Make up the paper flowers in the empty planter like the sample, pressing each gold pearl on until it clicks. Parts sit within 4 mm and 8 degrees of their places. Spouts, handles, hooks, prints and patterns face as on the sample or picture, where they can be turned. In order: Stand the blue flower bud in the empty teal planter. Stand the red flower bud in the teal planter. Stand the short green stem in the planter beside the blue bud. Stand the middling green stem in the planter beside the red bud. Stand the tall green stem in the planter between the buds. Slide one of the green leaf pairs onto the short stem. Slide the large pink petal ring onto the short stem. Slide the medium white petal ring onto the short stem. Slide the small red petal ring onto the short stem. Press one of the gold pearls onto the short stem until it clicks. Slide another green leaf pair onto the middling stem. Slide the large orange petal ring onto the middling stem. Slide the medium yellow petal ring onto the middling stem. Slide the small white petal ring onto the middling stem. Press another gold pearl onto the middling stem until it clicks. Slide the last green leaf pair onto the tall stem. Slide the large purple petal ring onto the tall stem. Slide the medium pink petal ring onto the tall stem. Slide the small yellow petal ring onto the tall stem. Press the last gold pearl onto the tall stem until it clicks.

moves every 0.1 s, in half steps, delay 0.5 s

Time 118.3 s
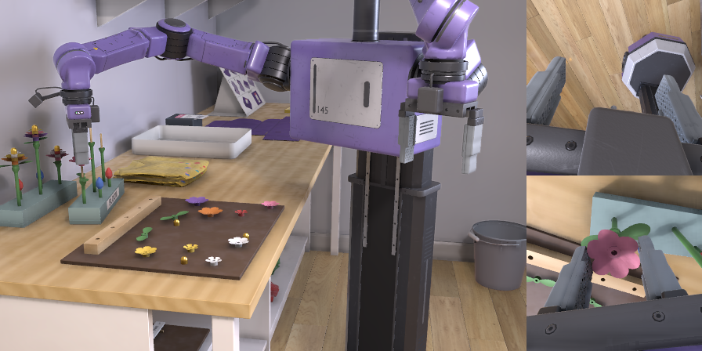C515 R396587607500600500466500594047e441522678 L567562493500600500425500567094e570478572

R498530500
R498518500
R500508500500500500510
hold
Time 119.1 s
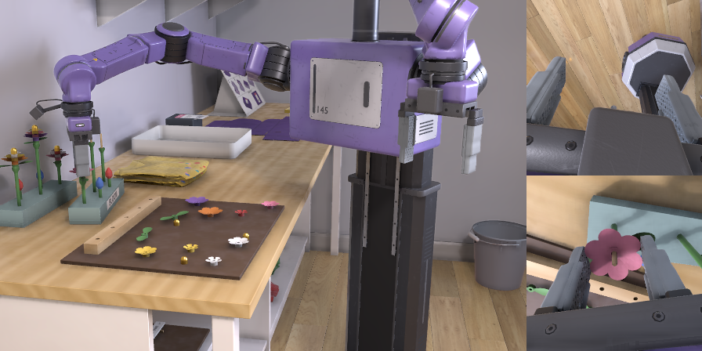C515 R396594607500600500466500594061e440524677 L567562493500600500425500567094e570478572

R502464500
R512442495500498500500
R527438487500496500500
R554456473500494500500
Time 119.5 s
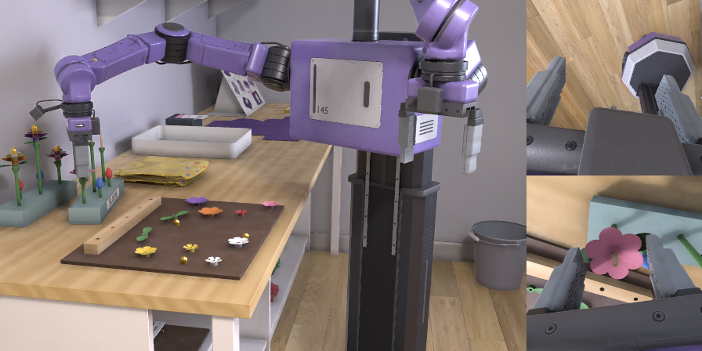C515 R396594607500600500466500594061e440525677 L567562493500600500425500567094e570478572

R578486460500492500500
R600514450500490500500
R605526445500488500492
R609534445500486498500
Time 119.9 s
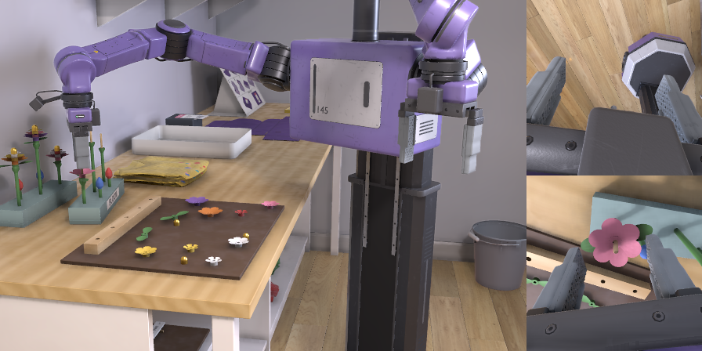C515 R397587607500600500465500594061e441523678 L567562493500600500425500567094e570478572

R607538445500486498500
R607540445500488498500
R607538445500488500500
R609538445500488500500
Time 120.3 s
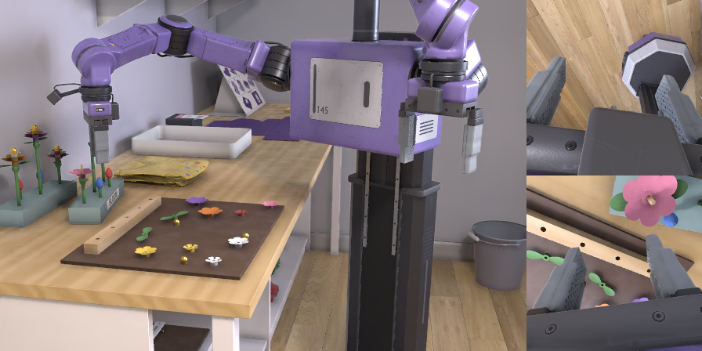C515 R411585599499600500461500592061e441520677 L567562493500600500425500567094e570478572

R609538445498488498500
R609538445498488498500
R607538447498488498500
R607538447500486500500
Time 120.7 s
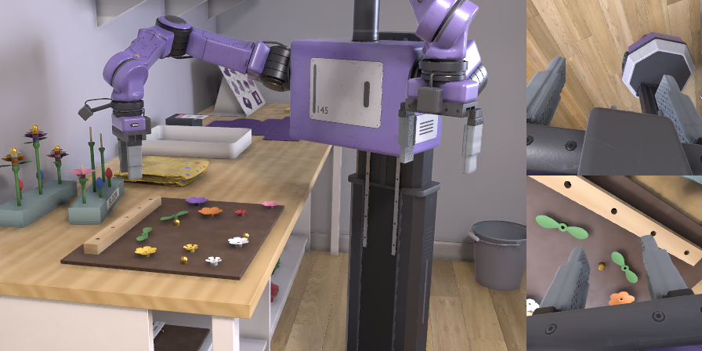C515 R430592589500600501453499588053e441520672 L567562493500600500425500567094e570478572

R607538445500486500500
R607540445500488500500
R607538445498488498500
R603536446498488498500
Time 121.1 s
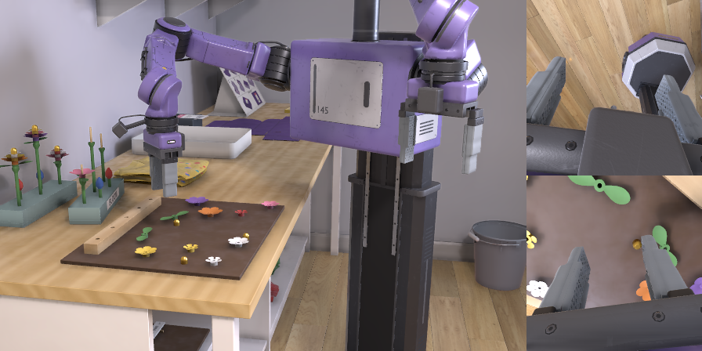C515 R450599579500600500447500585053e442521661 L567562493500600500425500567094e570478572

R598534450498488498500
R580528460500492500500
R557522470500494500500
R530512483
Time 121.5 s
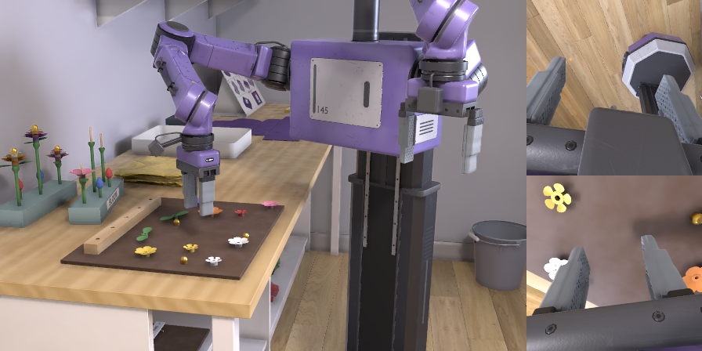C515 R469606569499600501440499580053e445523647 L567562493500600500425500567094e570478572

hold
hold
hold
hold
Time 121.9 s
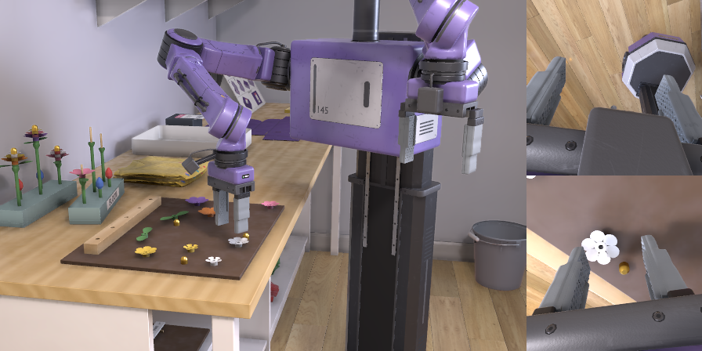C515 R485612561500600501435499576053e451527633 L567562493500600500425500567094e570478572

R500514500
R498528500
R498534500
R498530500
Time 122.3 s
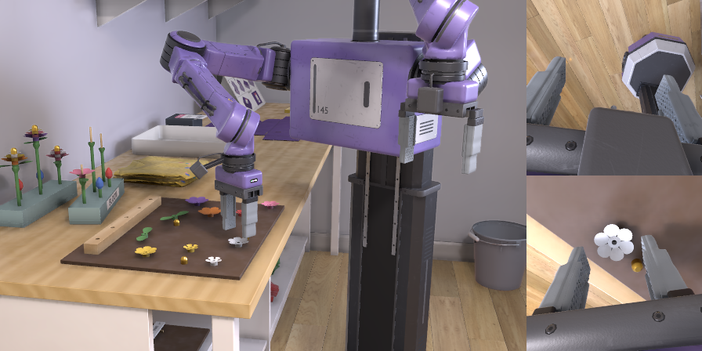C515 R488613559500600500434500575053e453528630 L567562493500600500425500567094e570478572

R500518500
R500508500498498500485
R500498500
R500496500
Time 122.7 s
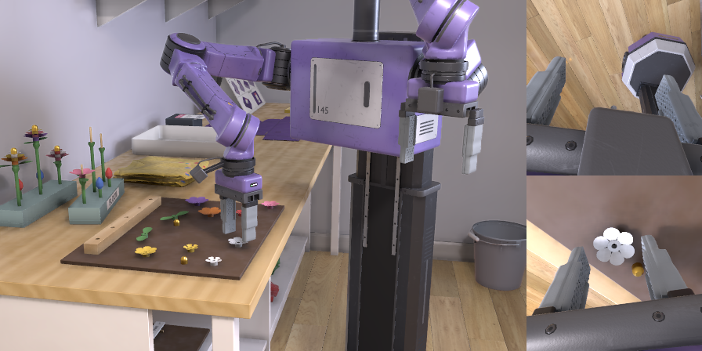C515 R488616559500600500434500575053e453529630 L567562493500600500425500567094e570478572

hold
hold
hold
hold
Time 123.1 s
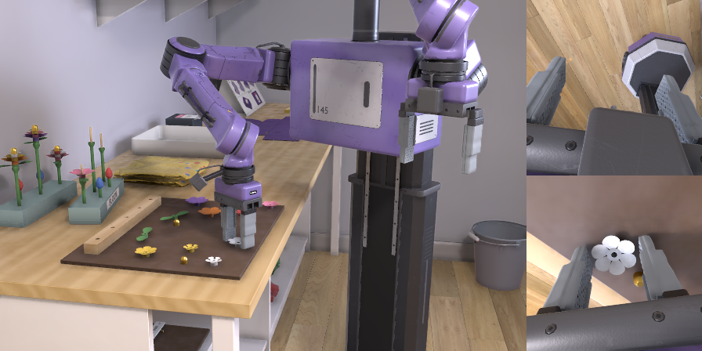C515 R487619559500600500434500575039e453532629 L567562493500600500425500567094e570478572

R500480502
R494462505
R475442514
R450436527
R422440542502498500500
R401452554
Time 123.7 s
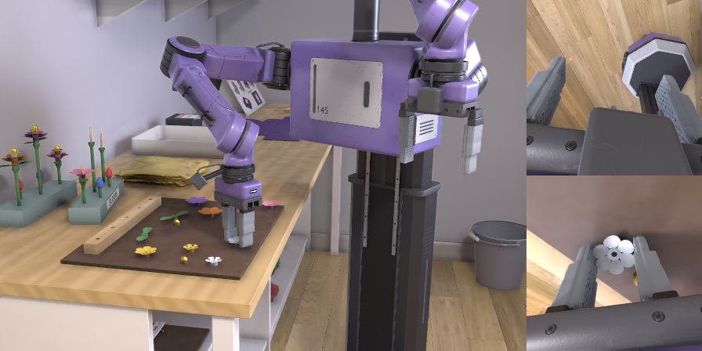C515 R487618559500600499434500575038e453531629 L567562493500600500425500567094e570478572

R391462561502496500500
R389466561
R389466561500496500500
R389466561
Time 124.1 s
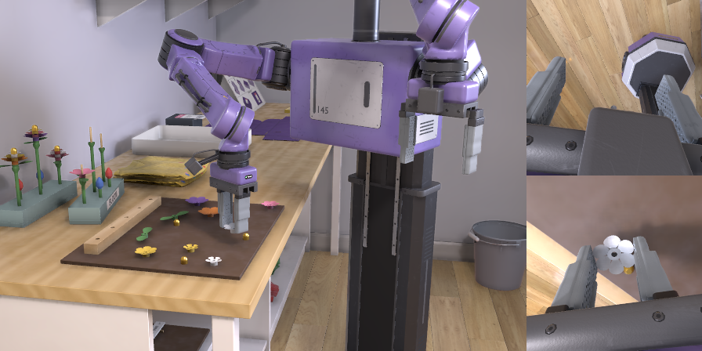C515 R484610561500600499434500575038e451526634 L567562493500600500425500567094e570478572

R389464561500496500500
R387464561
R387464561502496502500
R387466561
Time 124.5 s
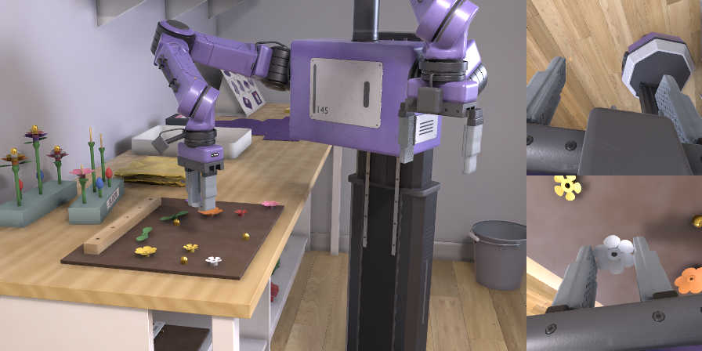C515 R466602571500600500432500574038e445522649 L567562493500600500425500567094e570478572

R387464561
R389464561500498500500
R389464561500496500500
R389466561
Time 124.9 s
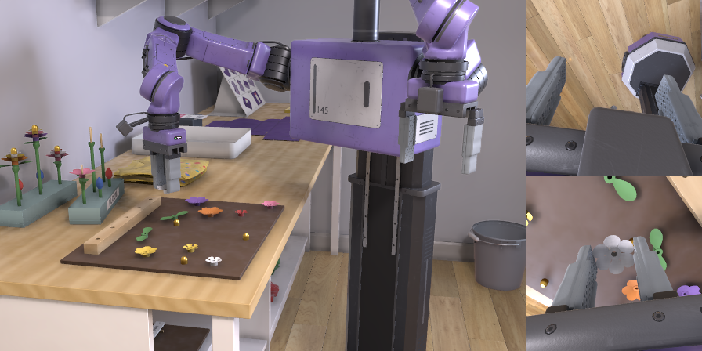C515 R443595584501600499431501572038e441520668 L567562493500600500425500567094e570478572

R389470559502496502500
R395476557
R414484547
R437492534500498502500
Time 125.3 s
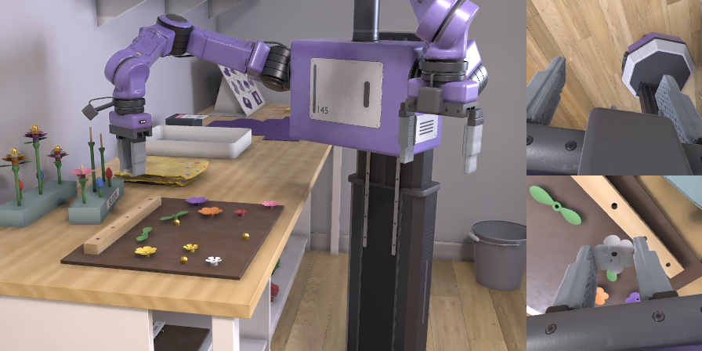C515 R426589594500600500430501571038e441519675 L567562493500600500425500567094e570478572

R466496519
R485498508
hold
hold
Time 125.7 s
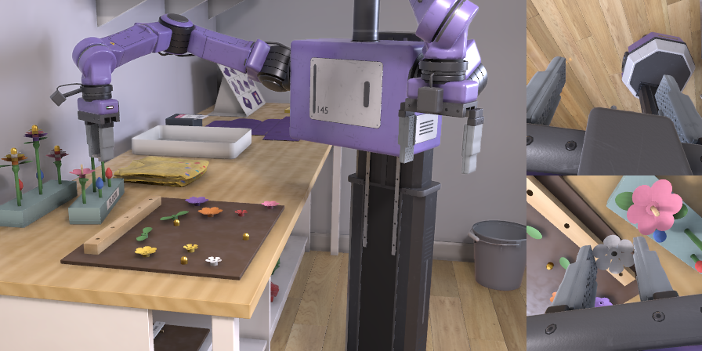C515 R406583605501600500428501569038e442519680 L567562493500600500425500567094e570478572

hold
R495508494500498500500
R493516489500496500500
R491520487500494500500
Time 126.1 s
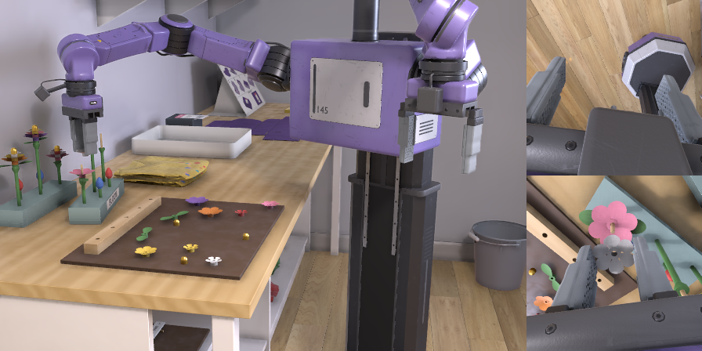C515 R398582609500600500427500569038e442519681 L567562493500600500425500567094e570478572

R491516489
R493514493
R498512496
R502512500
R502512502
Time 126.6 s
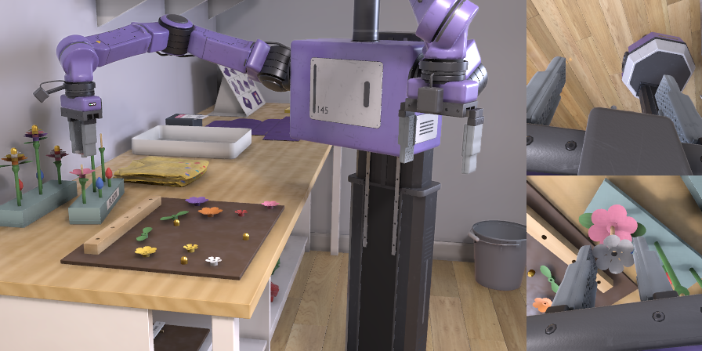C515 R397584609500600500427500568038e442520679 L567562493500600500425500567094e570478572

R500508500
hold
hold
R500500500
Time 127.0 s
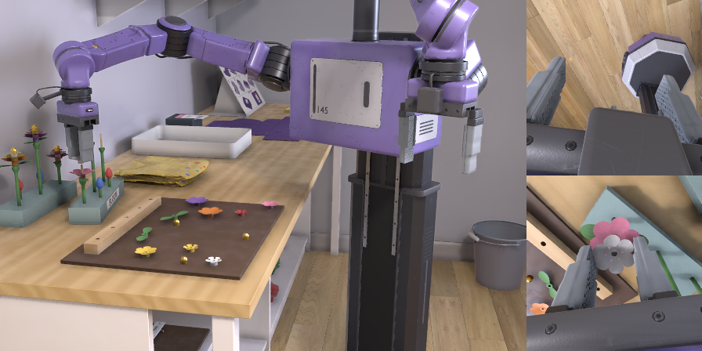C515 R396586607500600500425500567038e441521677 L567562493500600500425500567094e570478572

hold
hold
R500508500
R500518500
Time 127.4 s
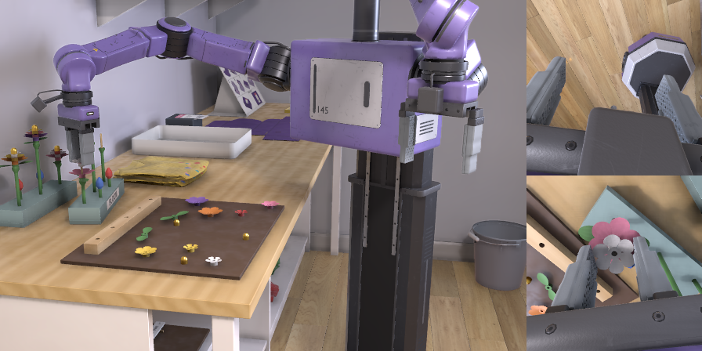C515 R396588607500600500425500567038e441521677 L567562493500600500425500567094e570478572

R500524500
R500520500
R500512500
R500506500500500500509
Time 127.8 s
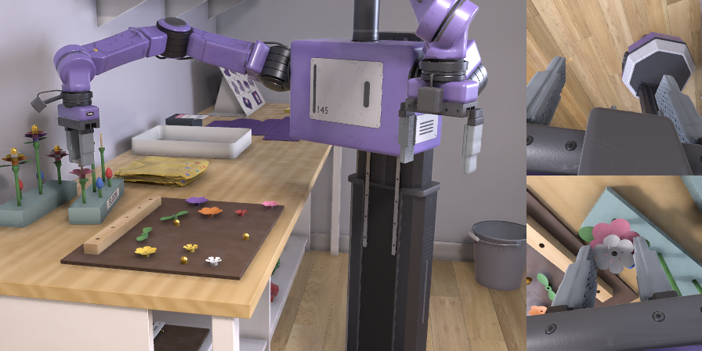C515 R396588607500600500425500567038e441521677 L567562493500600500425500567094e570478572

hold
hold
hold
hold
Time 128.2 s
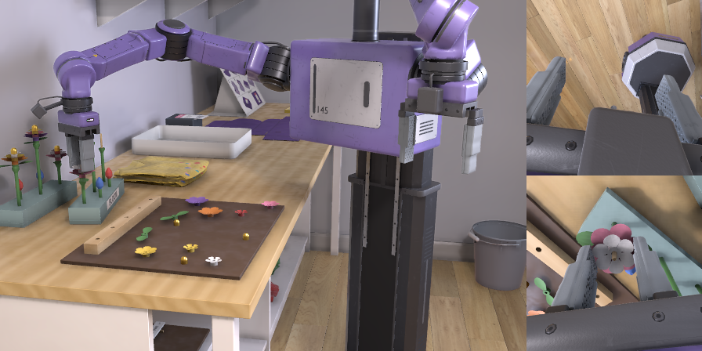C515 R396592607500600500425500567038e441523677 L567562493500600500425500567094e570478572

hold
hold
hold
hold
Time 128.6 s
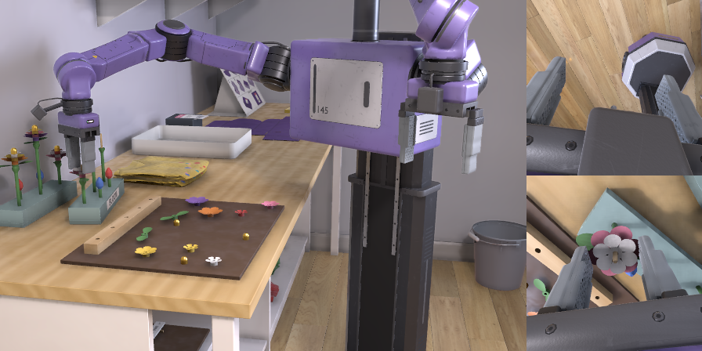C515 R396592607500600500425500567047e440523677 L567562493500600500425500567094e570478572

R500482500
R504464502
R518448500500498500500
R538448502500496500500
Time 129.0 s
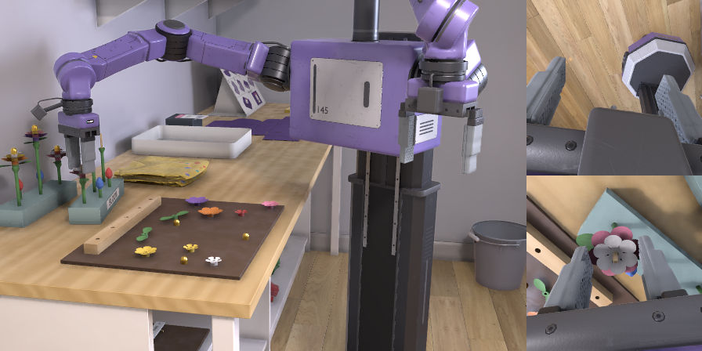C515 R396592607500600500425500567047e440523677 L567562493500600500425500567094e570478572

R568466501500494500500
R595494503500492500500
R611520503500492500500e502514546
R617534505500490498494
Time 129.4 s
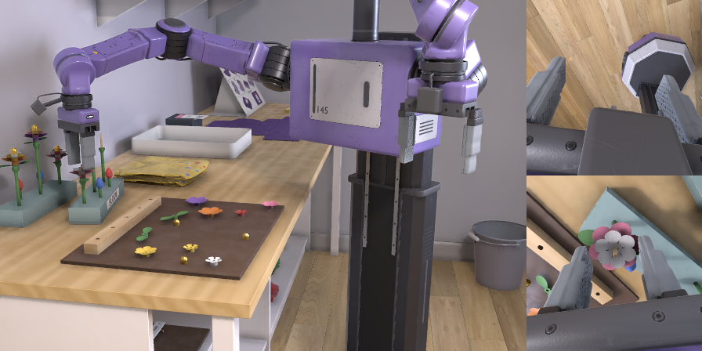C515 R396589607500600500425500567047e441522677 L567562493500600500425500567094e570478572

R619540502500490498500
R619544502500490498500
R619544502500492498500
R619544504500492498500
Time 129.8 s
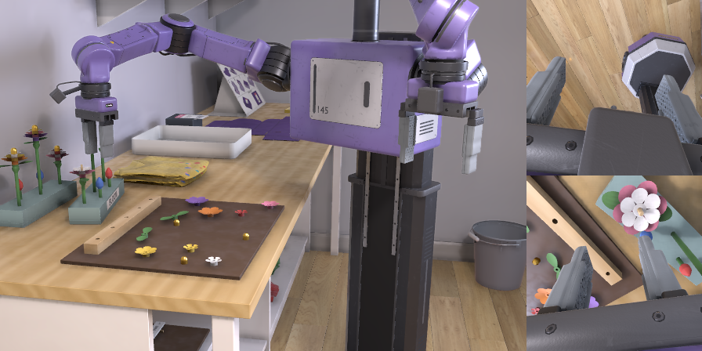C515 R409584607499600500423500564047e442519683 L567562493500600500425500567094e570478572

R619544504500492498500
R617544505500490500500
R617544503500490500500
R617544503500490498500
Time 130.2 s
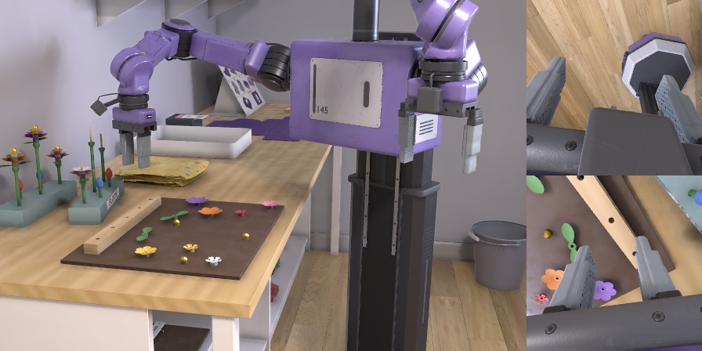C515 R433592608499600500419500558041e442523690 L567562493500600500425500567094e570478572

R619544502500490498500
R617544503500490498500
R615542503500492498500
R607540504500492498500
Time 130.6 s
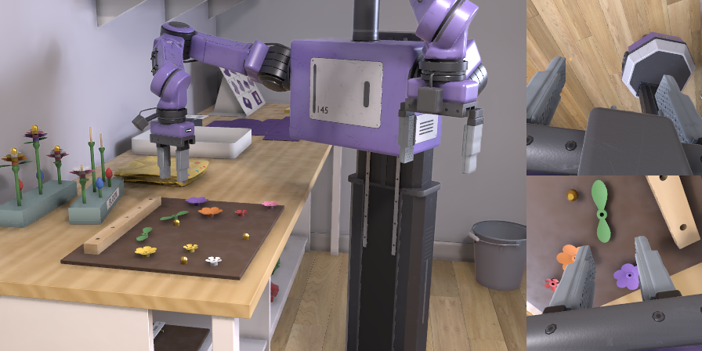C515 R451599608499600500416500554041e442524690 L567562493500600500425500567094e570478572

R589532501500494498500
R562524502500494500500
R534512501
hold
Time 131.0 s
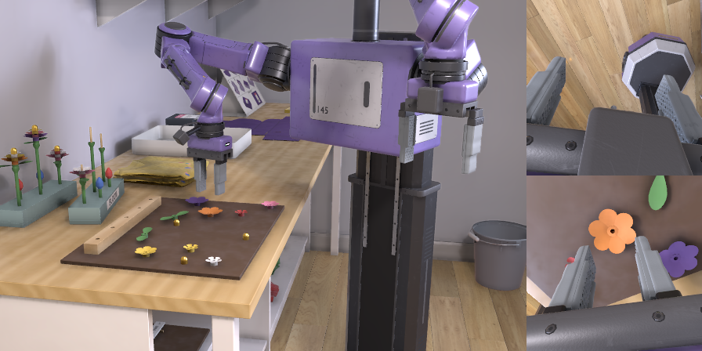C515 R472607608499600500413500549041e441524683 L567562493500600500425500567094e570478572

hold
R500500500
hold
R500502500
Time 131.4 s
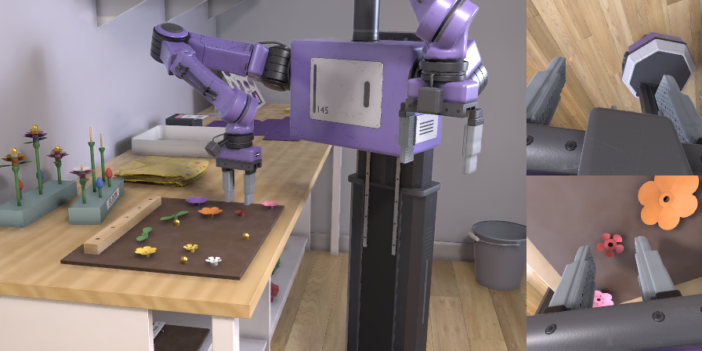C515 R487612609499600500411499546041e440525670 L567562493500600500425500567094e570478572

R500514500
R498528500
R500536500
R498532500
R500520500
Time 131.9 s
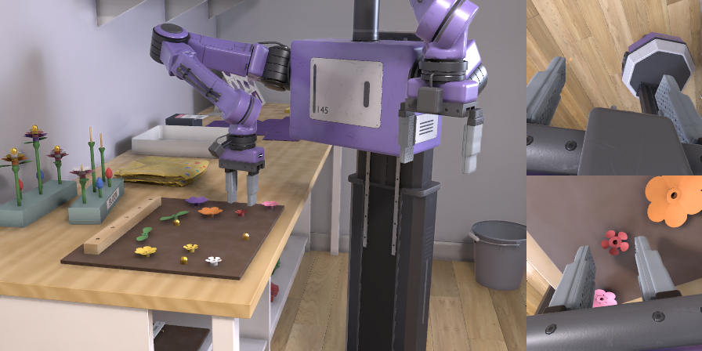C515 R488613609500600500411500546041e440525669 L567562493500600500425500567094e570478572

hold
hold
hold
R500500500500500500485
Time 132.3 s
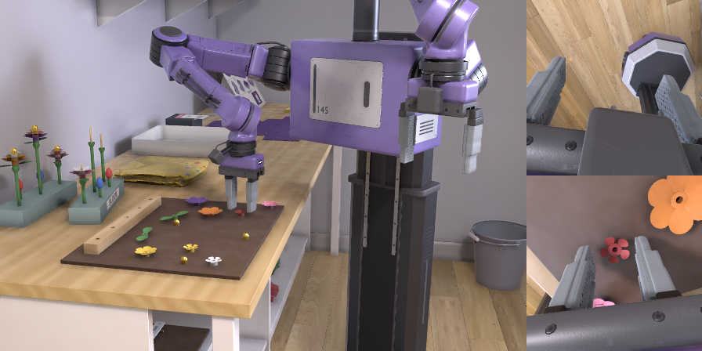C515 R488617608500600500411500546041e440527668 L567562493500600500425500567094e570478572

hold
hold
hold
hold
hold
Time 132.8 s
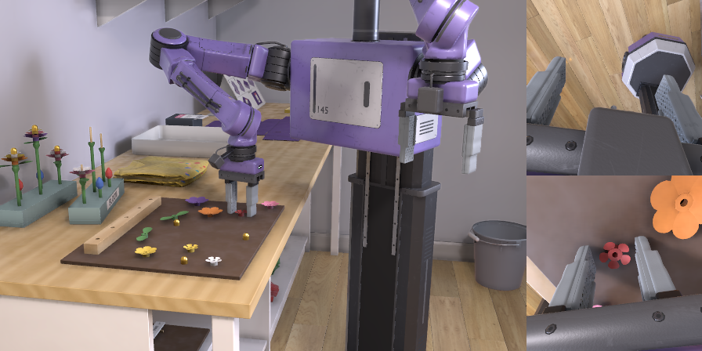C515 R488619609500600500411500546041e439528667 L567562493500600500425500567094e570478572

R500482500
R494462501
R472440499
R444432501
R412438501
R392448501
R380458502502498500500
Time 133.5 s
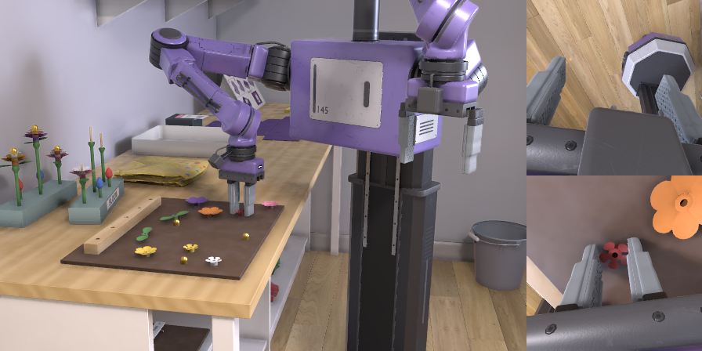C515 R488618609500600500411500546028e439528667 L567562493500600500425500567094e570478572

R375460500
R375460500
R375460500
R374460502
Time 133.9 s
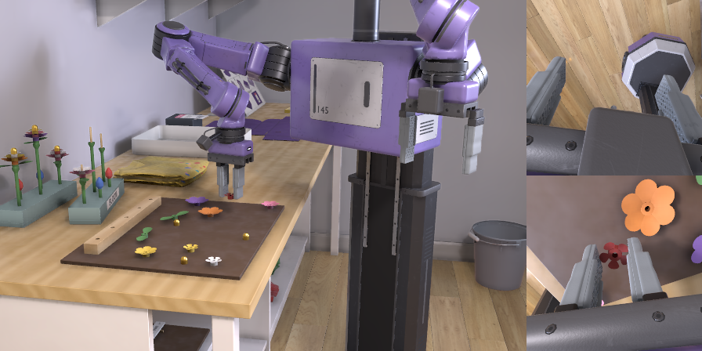C515 R477606609500600499411500546028e441523681 L567562493500600500425500567094e570478572

R374460502e503500514
R373460500
R373460500500498502500
R373460498
